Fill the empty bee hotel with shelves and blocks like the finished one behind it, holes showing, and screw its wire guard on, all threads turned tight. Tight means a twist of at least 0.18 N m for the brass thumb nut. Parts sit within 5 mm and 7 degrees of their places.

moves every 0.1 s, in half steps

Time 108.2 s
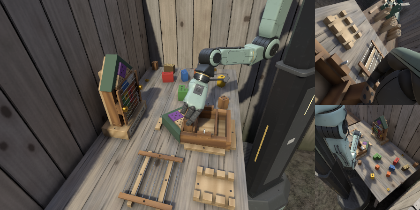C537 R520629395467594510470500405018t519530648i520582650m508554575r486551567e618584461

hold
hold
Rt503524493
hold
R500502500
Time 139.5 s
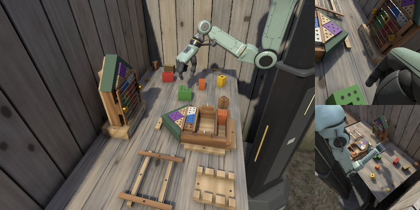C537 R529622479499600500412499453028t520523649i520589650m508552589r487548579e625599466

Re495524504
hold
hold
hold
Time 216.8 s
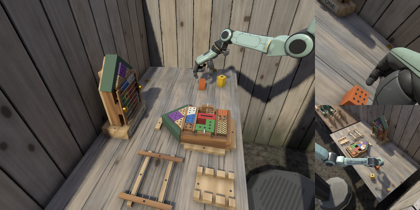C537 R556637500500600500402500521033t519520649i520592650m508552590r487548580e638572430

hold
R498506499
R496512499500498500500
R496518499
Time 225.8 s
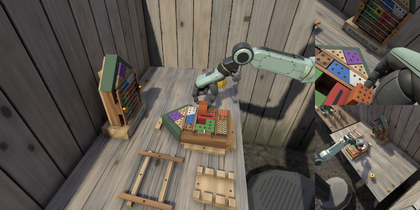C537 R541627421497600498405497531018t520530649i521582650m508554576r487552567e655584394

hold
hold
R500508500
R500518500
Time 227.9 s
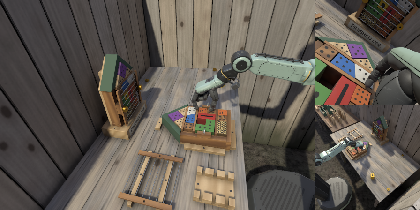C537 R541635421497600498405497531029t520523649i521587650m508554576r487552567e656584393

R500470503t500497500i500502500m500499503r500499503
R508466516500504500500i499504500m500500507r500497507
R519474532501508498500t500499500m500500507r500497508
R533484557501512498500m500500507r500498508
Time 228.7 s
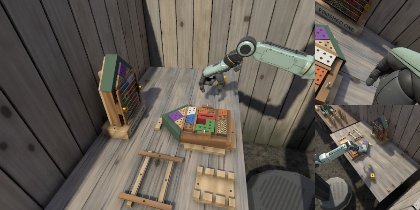C537 R556628447498600499413499548032t520521649i520591650m508552589r487548579e659584395

R562506608501522498500
R561508605502522497500
R560508607502522497500
R562510608502522497500
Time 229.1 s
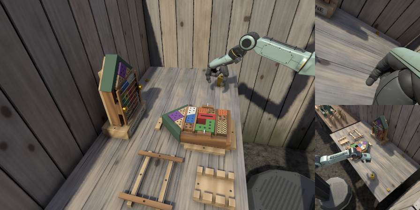C537 R569630471499600499422500562032t520521649i520592650m508553589r487549580e659584398

R562510608502524497500
R560510607502524497500
R558510606504522498500
R552514594501518498500
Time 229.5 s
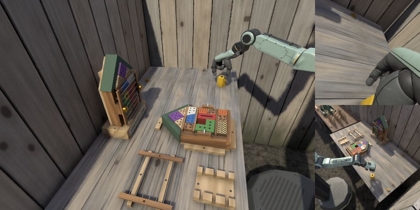C537 R580632491500600499432500573032t520521649i520592650m508553589r487549580e657583405

R543514577501516498500
R529516552502512497500
R517518528
R504512511503502500500
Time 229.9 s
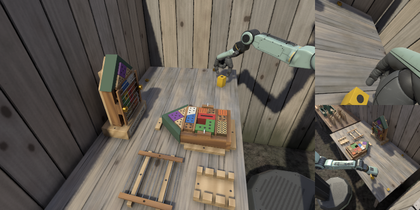C537 R587636504501600499438501579032t520521649i520592650m508553589r487549580e655582410

R500504503
hold
hold
R500506500
R501514498
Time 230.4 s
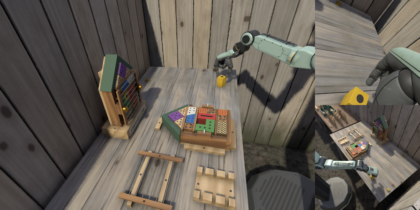C537 R587637504500600500439500579032t520521649i520592650m508553589r487549580e655582410

R500522497
R498524499
R500522500
R500518500
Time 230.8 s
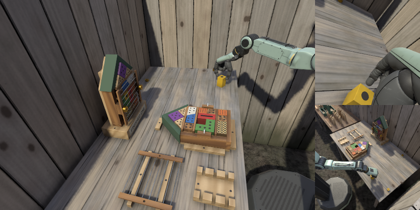C537 R587642504501600500439500579032t520521649i520592650m508553589r487549580e655582410

R500510500
R500502500
hold
Rt500503500i500497500
Rt500505500i500496500
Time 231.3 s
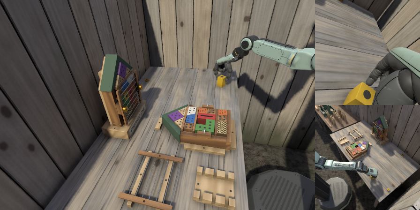C537 R587643504500600500439500579032t520521649i520591650m508553589r487549580e655582410

hold
Rt500504500i500496500
Rt500504500i500496500
hold
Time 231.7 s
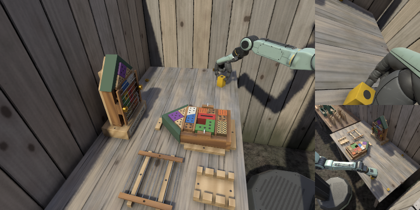C537 R587643504500600500439500579023t520527649i520586650m508553589r487549580e655582410

Rt500504500i500497500
Rt500504500i500497500
Rt500499500i500496500
Rt500504499
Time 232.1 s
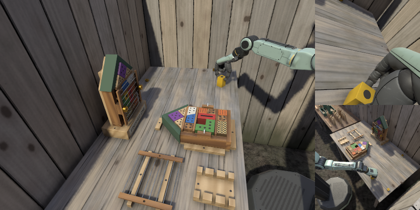C537 R587643504500600500439500579021t520528649i520584650m508553589r487549580e655582410

Rt501514497i502487497m500500497r500500497
Rt502524493i503480494m500499496r500500496
Rt502525493i503477493
Rt502525493i503476493m500500496r500500497
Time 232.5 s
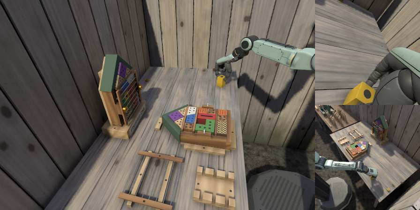C537 R587643504500600500439500579017t520531648i520582650m508552586r487549576e655582410

Rm500500496r500500497
Rm500500496r500500497
Rm500500496r500501497
R500492500m500500496r500501497
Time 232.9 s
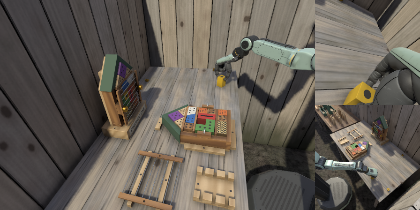C537 R587643504500600500439500579017t520531648i520582650m508552580r487549572e655582410

R500476500
R496452495m500501497r500501497
R492430484500498500500
R482418467500494500500
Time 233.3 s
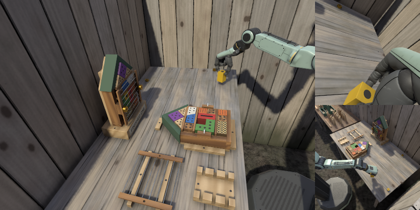C537 R586631502500600501438500578018t520531648i520582650m508553577r487550569e655582409

R469416442498490499500m500501498r500501498
R457426421498486499500
R451442406498484499500
R447458398497482500500
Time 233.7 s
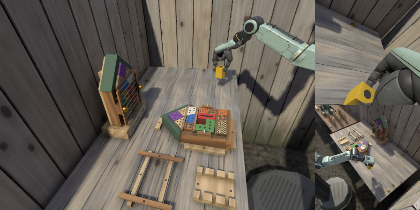C537 R577616483501600501430500571018t520531648i520582650m508554575r487551567e656583404

R444472394497480500500
R442480394499480502500
R441488391499480502500
R441494389497480500500
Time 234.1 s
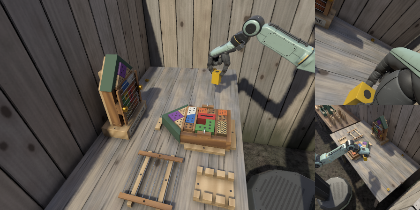C537 R565612460500600501420499560018t520531648i520582650m508554575r487551567e657584398

R441498389498482499500
R441502389497482500500
R441504391497480500500
R441506391497480500500
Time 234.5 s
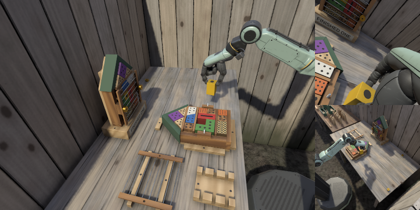C537 R552612436501600501413500549018t520531648i520582650m508554575r487551567e656584395

R441508391499480502500
R442512390499480502500
R441516391497480500500
R447522401497482500500
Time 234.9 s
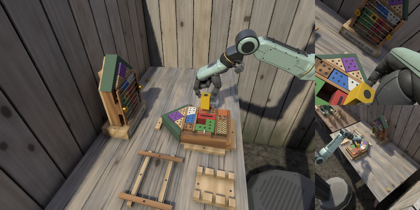C537 R540615412501600501406501535018t520531648i520582650m508554575r487551567e651583393

R457530418499486502500
R469534442499490502500
R484534471497494500500
R494526488
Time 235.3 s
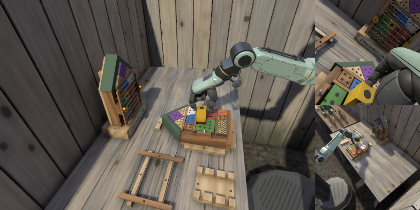C537 R535622402501600500404501529018t520531648i520582650m508554575r487551567e648583391

hold
hold
hold
R502502501500500503500
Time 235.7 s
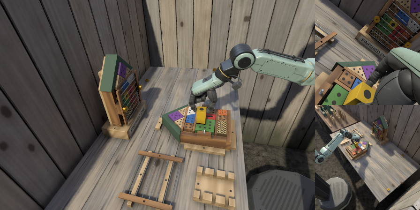C537 R534623401500600500404500529018t520531648i520582650m508554575r487551567e648583391

R502504501502500504500
R502508501
R503510500500500503500
R500510500
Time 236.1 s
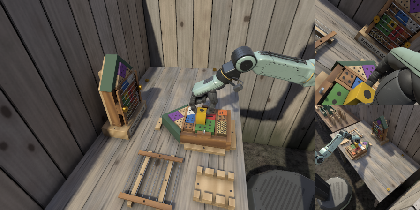C537 R535625401498600501404498529018t520531648i520582650m508554575r487551567e650583391

R500508500
R500506500
hold
hold
hold
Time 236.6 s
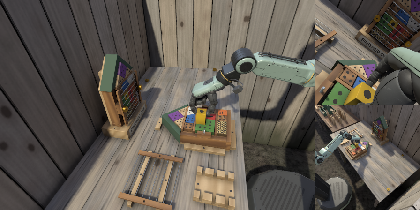C537 R535626402498600501404498529018t520531648i520582650m508554575r487551567e651583391

R500510500
R500524500
R500534500
R500536500
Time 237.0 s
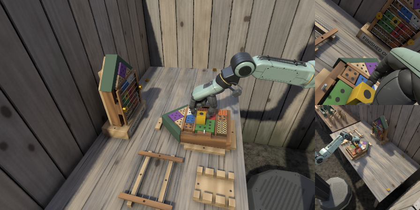C537 R535630401498600501404498529018t520531648i520582650m508554575r487551567e651583391

R501530498
R501520498t502519495i503482495
R502510501t501506499i501494499
R502504501t500499500i500501500
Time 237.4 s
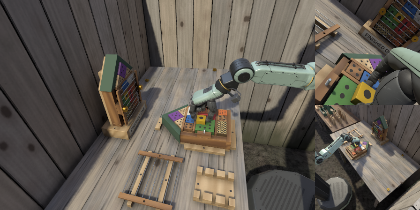C537 R535635401498600501404498529019t520531648i520582650m508554575r487551567e652583391

hold
Rt500499500
Rt500498500i500499500
Rt500496500i500502500
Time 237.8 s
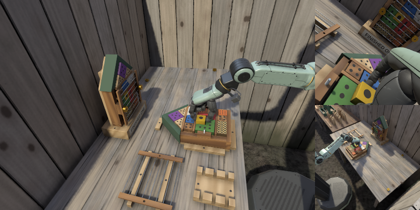C537 R535635401498600501404498529021t520530648i520585650m508554575r487551567e652583391

Rt500494500i500503500
Rt499494500
hold
Ri500499500
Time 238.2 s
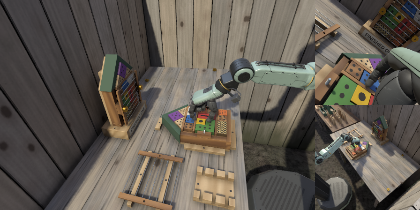C537 R535635401498600501404498529027t520525648i520587650m508554575r487551567e652583391

Rt500497501
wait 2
R500486500
R500470497
R499462484500496500500t499500500i500501500m500499505r500499504
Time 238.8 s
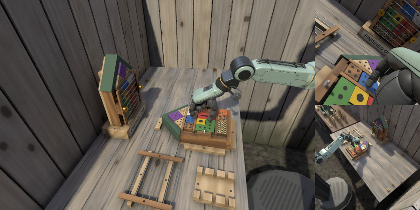C537 R535632401498600501404498529029t520523649i520587650m508554575r487551567e652583391

R502464467498490499500t500501500m500499507r500499506
R503472440498482499500m500500507r500499508
R503480415501476498500i500501500m500500507r500499507
R505488396500470497500m500500507r500499506
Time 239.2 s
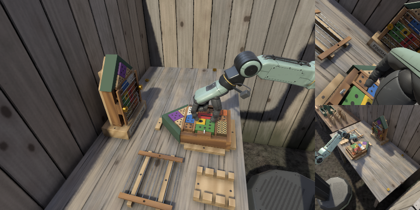C537 R536626389499600501401499517028t519523649i520588650m508553583r487550575e652583390

R507492390500468497500m500499506r500499504
R507494400498470499500m500500503
R505494416498476499500
R503496440498482499500m500500501
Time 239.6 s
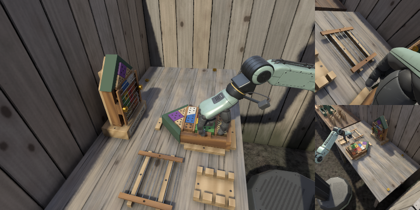C537 R537624367500600501400500496028t520523649i520588650m508553589r487549579e651583387

R501496461498488499500r500500501
R500498483
hold
hold
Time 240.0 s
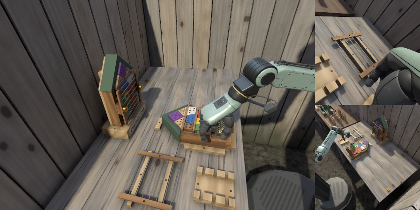C537 R538624362501600501400501490028t520523649i520588650m508552590r487549580e650583386

hold
hold
hold
B506500499
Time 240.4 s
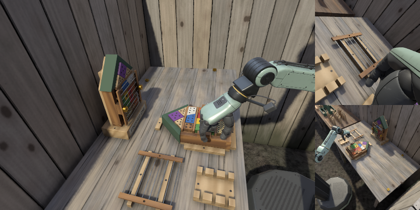C537 R538624362501600500400501490028t520523649i520588650m508552590r487549580e650583386

B518500497
B530500495
B540500493
B548500492
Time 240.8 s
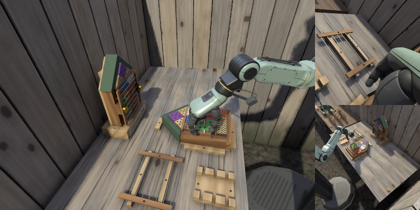C537 R530624372500600501400500491028t520523649i520588650m508552590r487549580e642583395

B553499492
B554499491
B553500493
B548500495
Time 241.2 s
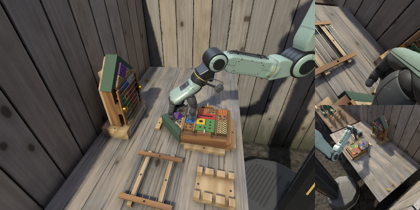C537 R511624395501600500400501494028t520523649i520588650m508552590r487549580e625583413

B541500494
B532500494
B520500496
B509500499
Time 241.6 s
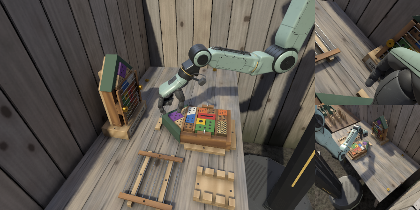C537 R502624406501600500400501495028t520523649i520588650m508552590r487549580e616583424

B508500507
B517500519
B529501532
R492504504 B540501542
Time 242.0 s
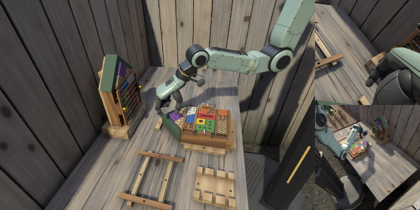C537 R498624401500600501401500489028t520523649i520588650m508552590r487549580e610583427

R492504504498498499500 B548502549
B553502554
B555503556
B553503554
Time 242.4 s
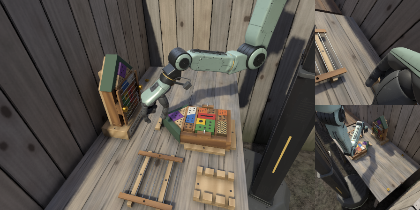C537 R483624393501600500404500471028t520523649i520588650m508552590r487549580e592583437

B548502549
B540502540
B531501532
B519501519
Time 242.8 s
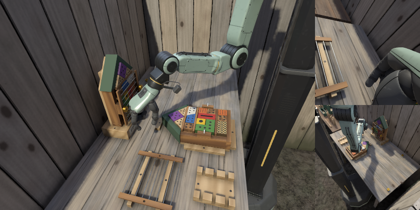C537 R474624386501600500408501461028t520523649i520588650m508552590r487549580e576583442

R506498499 B507500507
R504498501
hold
hold
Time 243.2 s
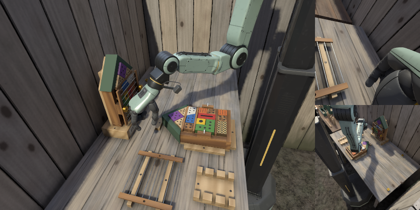C537 R475624385500600500408500460028t520523649i520588650m508552590r487549580e574583442

hold
hold
hold
hold
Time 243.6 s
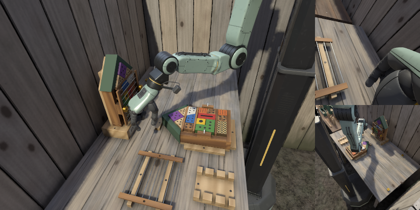C537 R474624385501600500408501460028t520523649i520588650m508552590r487549580e574583442

R492504491500506500500t500498500i500502500
R476510482500512500500t500495500i500506500
R461518469500520500500t500491500i500509500
R455522457500526500500t500489500i500511500
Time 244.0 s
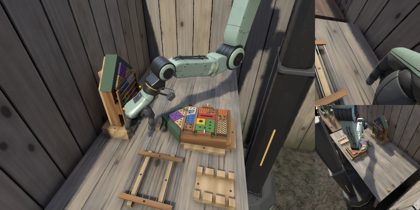C537 R470626381501600500405501469035t519519649i520594650m508552590r487549580e570582439

R457528443500532500500t500488500i500511500
R465532434500538503500t500489500i500511500
R478532429500540503500t500489500i500511500
R494534428500540503500t500489500i500511500
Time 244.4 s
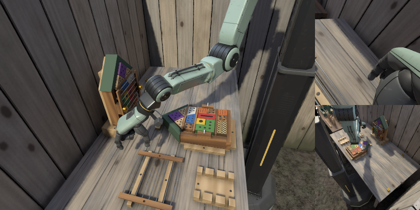C537 R462633367501600500400501495056t520505649i520608650m508552590r487549580e559577427

R509534427500538503500t500489500i500510500
R523534430499536502500
R528532439499530502500
R527530453500524500500
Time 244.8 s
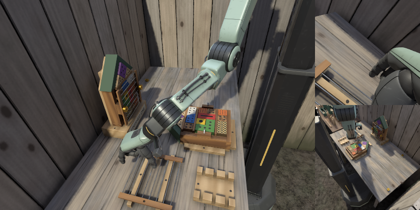C537 R467642351500600500403500524072t519494649i520618650m508552590r487549580e555570413

R520526470500514500500
R512520484500508500500
R505512496
hold
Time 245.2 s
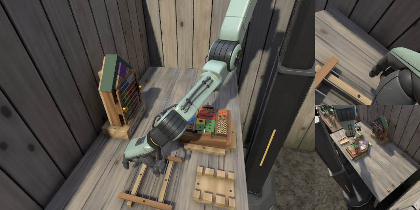C537 R469645348500600500405500530072t519494649i520618650m508552590r487549580e553567407

hold
R500500500
hold
R502504497500498500500
R505508494498498499500
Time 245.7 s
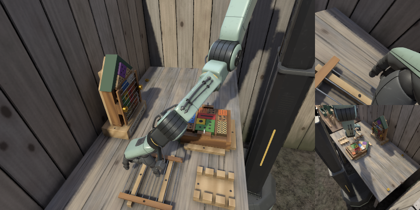C537 R469646348500600500404500529072t519494649i520618650m508552590r487549580e554567407

R504508495
R501508498
R502514501
R502518501
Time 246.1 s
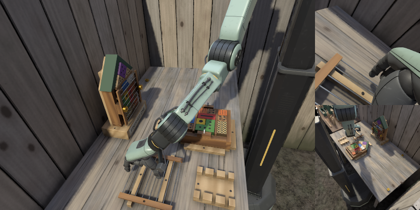C537 R470648347500600500404500529072t519494649i520618650m508552590r487549580e553567406

R500520500
R500516500
R500508500
hold
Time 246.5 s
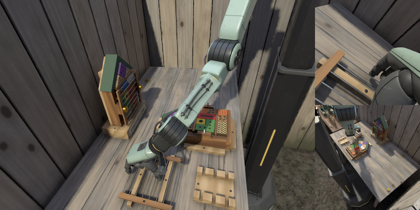C537 R470652347500600500404500529072t519494649i520618650m508552590r487549580e552566405

hold
Rt500501500i500498500
Rt500504500i500495500
hold
Rt500501500i500499500
Rt500508502i500492502m500500498r500500498
